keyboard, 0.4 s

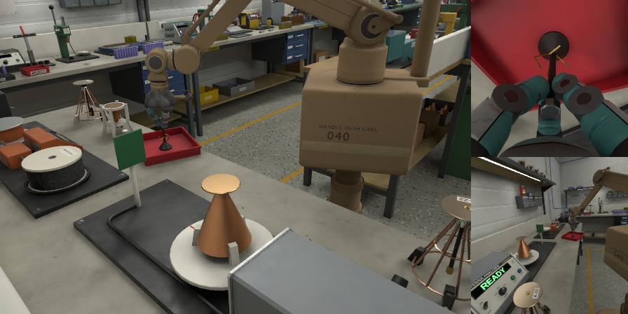R -277 442 1213, -5 100 5, -50 1 -87, 6, tips 0 -12 119, 12 7 121, -12 7 121. Camera 1491, -2 44 90, 100 4 0

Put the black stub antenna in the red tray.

> r1 z11 thumb 0 -8 0 index 5 3 0 middle -6 5 -2
